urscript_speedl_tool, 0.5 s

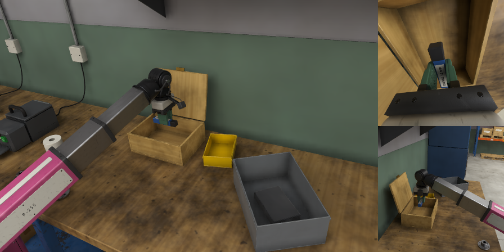R -155 662 1148, 0 100 -1, -49 -1 -87, 21. Camera 795, -5 52 85, 100 9 0

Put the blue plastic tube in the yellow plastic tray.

speedl(in_tool([0.029, -0.004, -0.008, 0.05, 0.00, 0.18]), a=5)
rq_move(255)
